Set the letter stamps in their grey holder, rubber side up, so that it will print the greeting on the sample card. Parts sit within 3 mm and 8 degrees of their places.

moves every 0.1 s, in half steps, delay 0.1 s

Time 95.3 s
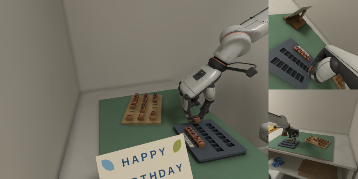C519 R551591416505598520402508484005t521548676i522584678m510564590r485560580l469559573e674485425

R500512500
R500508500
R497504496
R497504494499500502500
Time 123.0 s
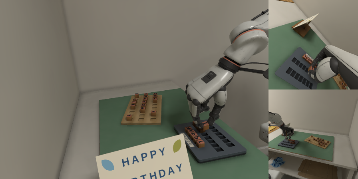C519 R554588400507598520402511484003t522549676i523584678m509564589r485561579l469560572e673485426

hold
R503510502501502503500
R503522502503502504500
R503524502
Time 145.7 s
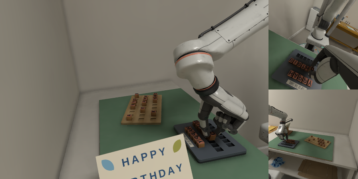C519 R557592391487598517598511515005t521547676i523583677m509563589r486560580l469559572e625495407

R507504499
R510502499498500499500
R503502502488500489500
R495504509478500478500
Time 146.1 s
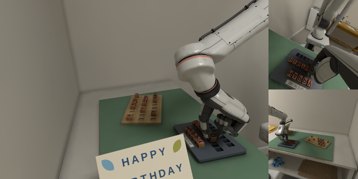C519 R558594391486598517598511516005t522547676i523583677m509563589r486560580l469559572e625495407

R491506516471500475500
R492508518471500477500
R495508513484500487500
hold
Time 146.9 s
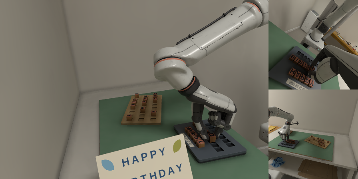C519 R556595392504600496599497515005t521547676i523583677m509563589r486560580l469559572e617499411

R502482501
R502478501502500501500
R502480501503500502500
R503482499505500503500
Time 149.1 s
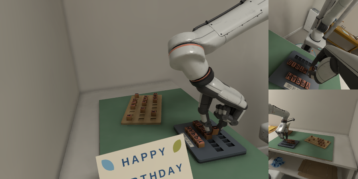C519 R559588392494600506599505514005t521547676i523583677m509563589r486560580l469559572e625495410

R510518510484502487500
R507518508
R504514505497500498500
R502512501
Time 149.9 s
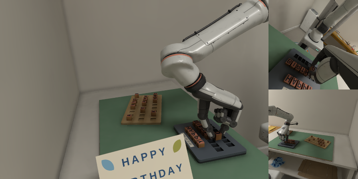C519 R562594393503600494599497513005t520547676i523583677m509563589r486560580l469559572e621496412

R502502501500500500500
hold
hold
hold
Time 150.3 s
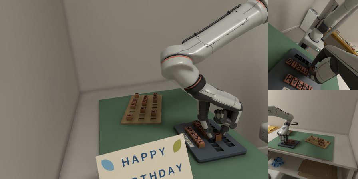C519 R561595393504600494599497513005t520547676i523583677m509564589r485561579l469560572e621496412

Rt502509498i501492498
R503502504t500499500i500499500
Ri500501500
R502500501t500498500i500501500
Rt501498500i500502500
R502494501t501497500i500503500
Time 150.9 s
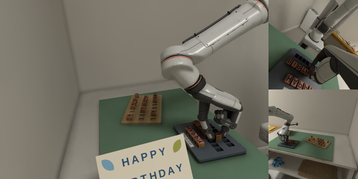C519 R562595394504600494599497513008t519545676i523585678m509564589r485561579l469560572e621496412

R505482503t502491500i499510500m500497504r500500504l501498505
R505470503t502487500i499512500m500499505r500498505l500498504
R497470501504498500500t502488500m499498510r500497510l501497508
R485476498507496499500t500496500m499501507l500499505
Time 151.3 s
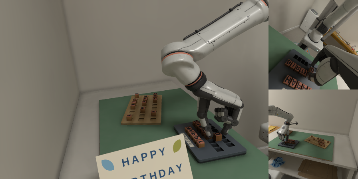C519 R562592394503600494599497513020t521537676i522594678m510562593r486560583l469558575e623496413

R481482497507494499500t500501500m500500504r500500505l500500505
R481486497507494499500t500503500m500500503r500500503l501500502
R490492497506498501500m500500503r500500503l501500502
Rm500500503r500500503l501500502
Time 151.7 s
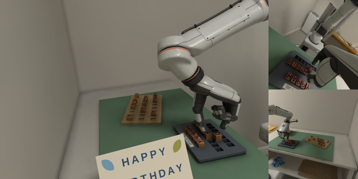C519 R559588394504600499599497516027t521532676i522599678m509562599r486558590l469557581e620497411

R502498501m500500503r500500502l500500502
Rm500500503r500499502
Rm500500503r500499501l501499501
Rl501499501
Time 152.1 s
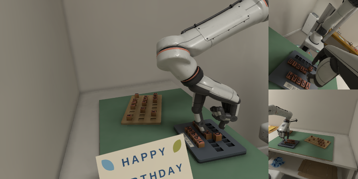C519 R558587393503600501599497517025t522534676i522599678m509562604r486557594l469556584e620498410

hold
hold
R513508501500498500500t500504500i500496500
R522518501500496500500
R521522500i500496500
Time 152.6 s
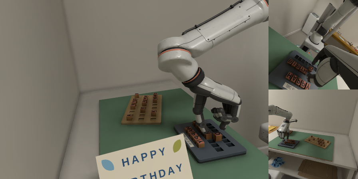C519 R559589393503600501598497518022t522535676i522597678m509562605r486557594l470556585e620497410

R514522499t500503500i500496500
R507518499i499496500
R504512500t499503500i499496500
Rt500503500i500495500
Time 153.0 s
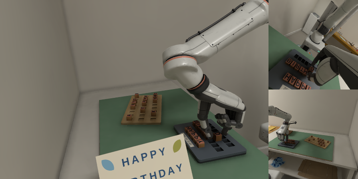C519 R562593393503600501598497518017t522539676i522593678m509562605r486557594l470556585e621497410

Rt500503500i501495500
Rt500503500i501495500
R502500501t500503500i500495500
Rt500503500i500495500
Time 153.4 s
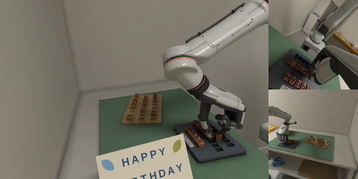C519 R562594393503600501598497518010t522542676i522587678m509562605r486557594l470556585e621497410

R502498501t500503500i500495500
R501492503t500503500i500497500
R501482503t500505499i501494498m500500499r500500499l500500499
R500468500503500504500t501512496i502487495m500500496r500500496l501500496
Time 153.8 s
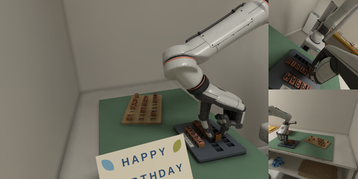C519 R562593393503600501598497518007t522544677i522584679m509562605r486557594l470556585e621497410

R497458496505500507500t501518494i503482493m500499495
R493464492511500513500m500500495r500500496l501501496
R487482490516502516500t502518495i503483494m500500495r500500496l501501496
R486498488518502517500m500500496r500500496
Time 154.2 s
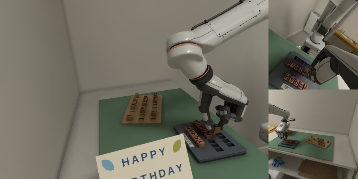C519 R560586392498600505598501518005t521545676i523582678m509562600r486557590l470556581e624495410

R488508489516502516500m500500496r500501496l500501497
R494510494509500512500m500500496r500501496l500501497
R498508499503500506500
Rm500500496r500501496l500501497
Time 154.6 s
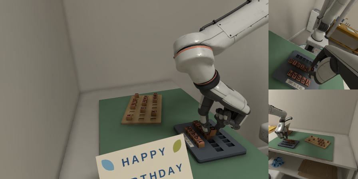C519 R557587390487598517598510518005t522545676i523582678m509562595r486557585l470557576e625495407

Rm500500496l500501497
hold
Rm500501497r499502498l500501499
hold
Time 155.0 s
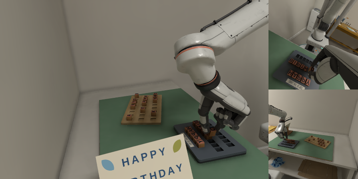C519 R557588390486598517598511518005t522545676i523582678m510562591r486558581l469559573e625495407

hold
R503502504500502500500m500501500r500502499
R503506506498504499500
R503512506498504499500
R502518505
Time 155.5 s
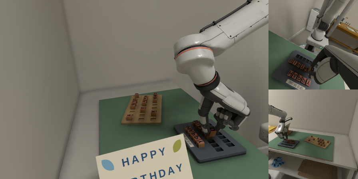C519 R557588391487598517598510516006t522545676i523582678m510564589r486561580l469559572e625495407

R501518503
R502516501
R502512501
R503508502
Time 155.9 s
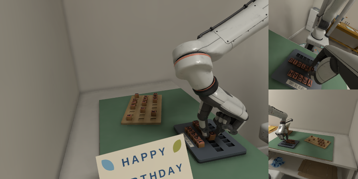C519 R557592391487598517598510515006t522545676i523582678m510564589r486561580l469559572e624496407

R507504499
R508500498498500499500
R503500502487500490500
R495502509477500480500
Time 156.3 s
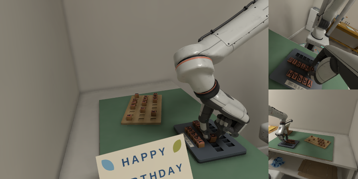C519 R558594391487598517598510515006t522545676i523582678m510564589r486561580l469559572e624496407

R491504516471500475500
R491504516471498477500
R496504511484500487500
R499504506
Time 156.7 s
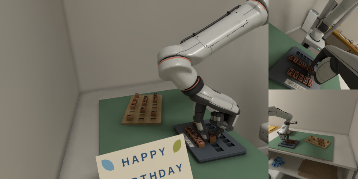C519 R557594391501600500599499515006t522545676i523581678m510564589r486561580l469559572e618499410

R499500502503500499500
hold
hold
hold
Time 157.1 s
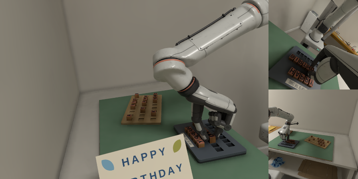C519 R557595392505600496599496515006t522545676i523582678m510564589r486561580l469559572e616500410

R502500501t501509498i501492498
R503500499t501500500i500499500
Rt500499500i500501500
R503498502t500498500i500501500
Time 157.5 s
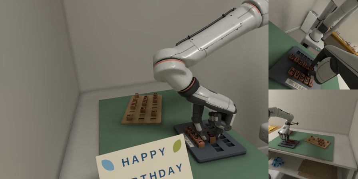C519 R557595392505600496599496515007t522545676i523583678m510564589r486561580l469559572e616500410

R503496502t500498500i500502500
R503492502t500497500i500502500
R506482501t500491500i499511499m500497504r500499502l501498503
R505472503500498500500t500490500i499514499m500499505r500497509l500498504
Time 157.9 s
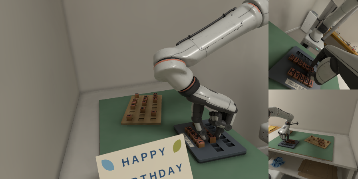C519 R557595392505600496599496515010t522542676i523584678m510564589r486561580l469559572e616500410

R497472505500492500500t500494500i499512500m499498511r500499507l501497508
R484478512500480500500m499501507r500499504l500499505
R464480528502454501500m499500504r500500503
R443476541503430504500m500500503l500500502
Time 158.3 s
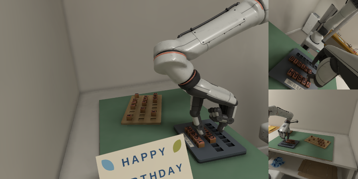C519 R557590393505600496598496519025t521533676i522598678m509562598r486559587l469556579e617499410

R429482550504414505500m500500503r500500503l501500502
R424492554503406506500m500500503r500500503l501500502
R424498554502406508500m500500503r500500503l501500502
R421496557502404508500m500500503l500500502
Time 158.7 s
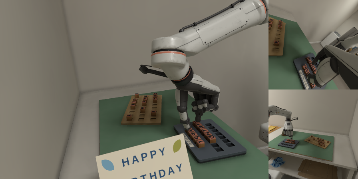C519 R542586403504600499568498573025t521534676i522599678m509562602r486558590l469556582e616500408

R422496555501404507500m500500503r500499502
R421496557502402505500l501499501
R422496555502406505500l501499501
R425496552502408505500
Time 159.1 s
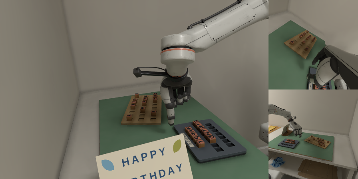C519 R526586414502600499512500599025t521534676i522599678m509561605r486558593l469556584e623496411

R424496554503408506500
R426496555502410508500
R434496548502418508500
R445494541501432510500
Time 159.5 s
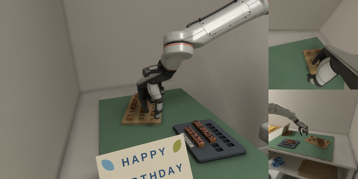C519 R508586427502600502439500579025t522534676i522599678m509561605r486557593l470555584e629492418

R450496536500438509500
R456500535499446506500
R464504532499456506500
R468506528499460506500
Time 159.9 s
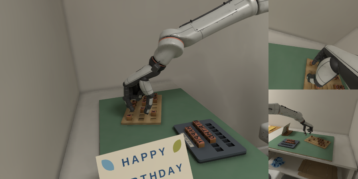C519 R496586434500600502409499542025t521534676i522599678m509561605r486557593l470555584e628492424

R470508525499464506500
R476508519497474505500
R486508513497486505500
R496504507498494503500
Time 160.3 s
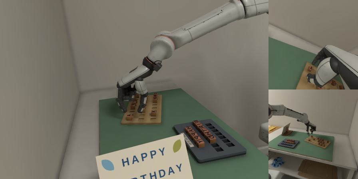C519 R490588439498600502402498519025t521534676i522599678m509562605r486557593l470555584e623495428

hold
hold
hold
hold
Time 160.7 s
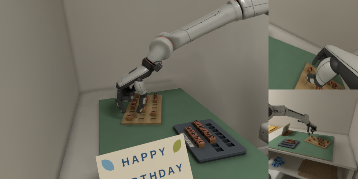C519 R489589440497600500401497514025t521534676i522599678m509562605r486557593l470555584e623495428

hold
hold
R503498499
R504498497
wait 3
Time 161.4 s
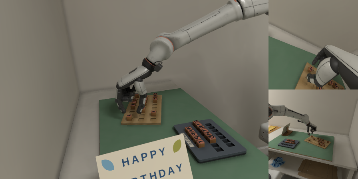C519 R489589440496600500401496514025t521534676i522599678m509561605r486557593l470555584e623495428

R494508506t500504500i500495500
R485518510500498500500
R485526510i500495500
R493524505t500503500i500495500
R498518503t500503500i500495500
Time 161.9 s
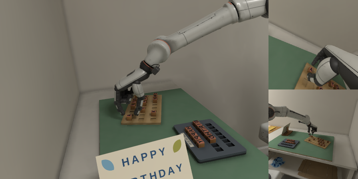C519 R487593441497600500401497514019t522537676i522595678m509562605r486557593l470555584e620497429

R502510501i500495500
R502504501t500503500i500495500
Rt500503500i500494500
Rt499503500i500494500
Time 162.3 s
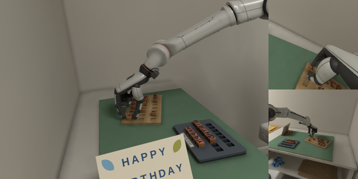C519 R486596442497600500401497514014t522540676i522589678m509562605r486557593l470555584e618497430

Rt499504500i500494500
R503498499i501494500
Rt500504500i500499499
R503492499t501505499i501492498m500500499r500500499l500500499
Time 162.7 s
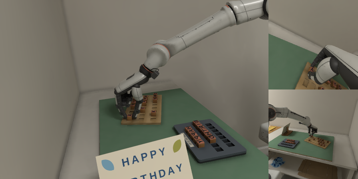C519 R486596442497600500401497514007t521544677i522583679m509562605r486557593l470555584e618497430

R503482499t501512497i502486495m500500496r500500496l500501497
R507462495t502518494i503480493l501501496
R518450487503498499500m500500495r500500496l501501496
R541454468504494497500t502519494i503481493m500500495r500500496l501501496
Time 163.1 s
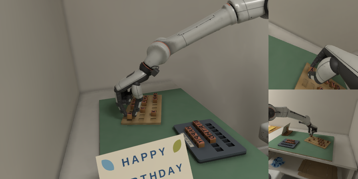C519 R486594441496600500401496514006t521544677i522582678m509562603r486557591l470556582e620496429

R562472450505492496500r500500496
R575486439506492494500m500500496r500501496l500501497
R583494434506490494500m500500496r500501496l500501497
R584498432506488494500
